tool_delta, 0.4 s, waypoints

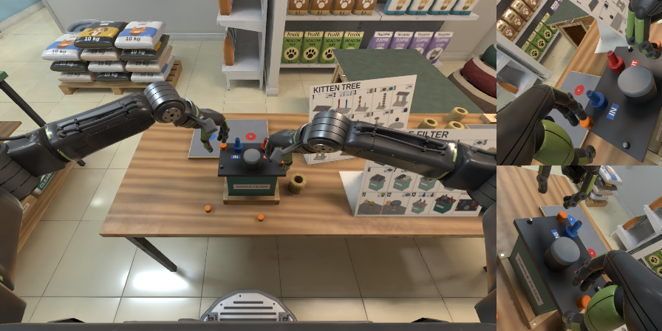R 85 474 376, 1 100 -1, -52 1 85, 35, tips 15 22 125, 24 71 125, 6 72 125, -10 40 66, -21 39 59. L -96 456 438, 1 100 -1, -58 -1 -82, 36, tips 15 -22 125, 24 -72 126, 6 -72 125, -10 -40 66, -21 -39 60. Base. Head 0 52. Camera 681, 0 79 61, 100 0 0

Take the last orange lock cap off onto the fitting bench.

R466519485499501493501t500500500i500501500m500500500r500500500l500500500 L491460502501499500501t500500500i500499500r500500500l500500500 B500500500 E500498
